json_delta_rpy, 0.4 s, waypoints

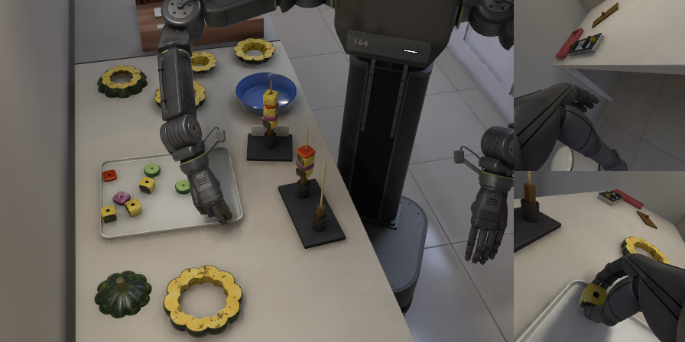R 538 -266 826, -16 24 -96, 82 57 0, 27, tips 13 20 105, 20 58 105, 5 61 105, -8 34 53, -18 32 48. L 502 260 886, 0 0 -100, -100 0 0, 81, tips 13 10 103, 18 -89 104, 3 -90 105, -11 -90 102, -24 -88 86. Base. Camera 1397 91 1850, -68 -22 -70, -31 95 0

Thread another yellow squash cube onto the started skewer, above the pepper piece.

{"right": {"position": {"x": -15.7, "y": 24.0, "z": 60.3}, "rotation": {"roll": 0.0, "pitch": 0.0, "yaw": 5.1}, "grip": 0.15, "thumb": {"thumb_x": 1.6, "thumb_y": 17.1, "thumb_z": -5.5}, "index": {"index_x": -1.1, "index_y": -10.5, "index_z": -2.6}, "middle": {"middle_x": 0.0, "middle_y": -11.0, "middle_z": -3.0}, "ring": {"ring_x": 0.0, "ring_y": 0.0, "ring_z": -2.0}, "little": {"little_x": 1.0, "little_y": 0.0, "little_z": -2.0}}, "left": {"position": {"x": 0.0, "y": -0.4, "z": 0.3}, "rotation": {"roll": 0.0, "pitch": -0.1, "yaw": 0.0}}, "base": {"forward": 0.2, "left": -0.2, "turn_left": 0.0}}
